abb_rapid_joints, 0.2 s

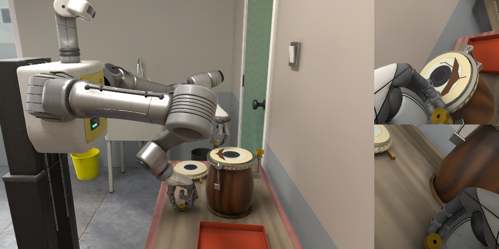R joints 85 36 -109 130 -154 72 -67, 423 -59 39, 0 0 -100, 94 33 0, 24, tips 15 30 134, 26 69 136, 7 70 136, -11 46 60. L joints 56 47 -39 114 -116 78 -158, 546 66 238, 0 0 -100, -72 70 0, 20, tips 16 -32 134, 26 -69 136, 7 -69 135, -11 -46 60. Torso joints 696. Base. Camera 481 -928 595, -4 96 -28, 100 4 -1
T_ROB_R: MoveAbsJ [84.8,35.8,-109.3,129.8,-154.2,72.0,-66.8], vmax, fine, tool0;
T_ROB_R: g_MoveTo 23.6;
T_ROB_R: Set_thumb [15.1,29.5,134.0];
T_ROB_R: Set_index [26.0,68.8,136.1];
T_ROB_R: Set_middle [6.9,69.9,135.6];
T_ROB_R: Set_ring [-10.7,46.1,59.8];
T_ROB_L: MoveAbsJ [55.7,47.4,-39.5,113.6,-115.6,77.7,-158.2], vmax, fine, tool0;
T_ROB_L: g_MoveTo 20.2;
T_ROB_L: Set_thumb [15.6,-32.4,133.9];
T_ROB_L: Set_index [25.6,-68.9,135.5];
T_ROB_L: Set_middle [6.6,-68.7,135.0];
T_ROB_L: Set_ring [-10.9,-46.4,59.9];
Set_torso [696.0];
Set_base [0.0,0.0,0.0];

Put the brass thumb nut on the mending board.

T_ROB_R: MoveAbsJ [85.4,36.0,-108.8,130.4,-153.3,72.8,-66.5], vmax, fine, tool0;
T_ROB_R: g_MoveTo 25.8;
T_ROB_R: Set_thumb [15.2,29.5,133.8];
T_ROB_R: Set_index [26.0,69.8,136.1];
T_ROB_R: Set_middle [6.9,70.7,135.7];
T_ROB_R: Set_ring [-10.7,46.2,60.2];
T_ROB_L: MoveAbsJ [55.6,47.5,-39.5,113.6,-115.6,77.7,-158.2], vmax, fine, tool0;
T_ROB_L: g_MoveTo 5.3;
T_ROB_L: Set_thumb [13.5,-43.1,131.2];
T_ROB_L: Set_index [24.1,-61.1,133.4];
T_ROB_L: Set_middle [6.3,-62.2,132.5];
T_ROB_L: Set_ring [-10.8,-46.5,59.9];
Set_base [0.1,0.0,0.0];
